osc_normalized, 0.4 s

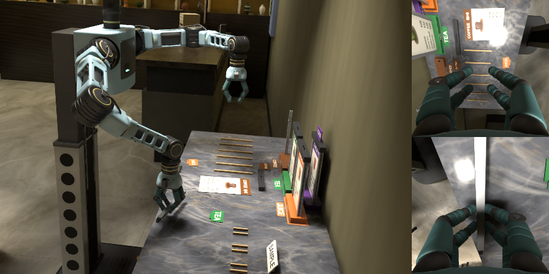R 352 -320 48, 0 0 -100, 98 -22 0, 6, tips 19 -11 129, 19 12 130, -19 11 130, -19 -11 130. L 533 121 339, 1 0 -100, -100 -4 -1, 25, tips 19 21 131, 19 -21 131, -19 -21 131, -19 21 131. Base. Camera 596 -1616 782, -9 94 -34, 99 12 5

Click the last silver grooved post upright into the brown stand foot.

[-0.003, 0.082, 0.091, 0.001, 0.001, 0.048, 1.00, 0.000, 0.000, 0.000, 0.000, 0.000, 0.000, 0.000, 0.000, 0.000, 0.000, 0.000, 0.000, 0.000, 0.000, 0.000, 0.000, 0.000, 0.000, 0.54, 0.000, 0.000, 0.000, 0.000, 0.000, 0.000, 0.000, 0.000, 0.000, 0.000, 0.000, 0.000, 0.000, 0.000, 0.000]
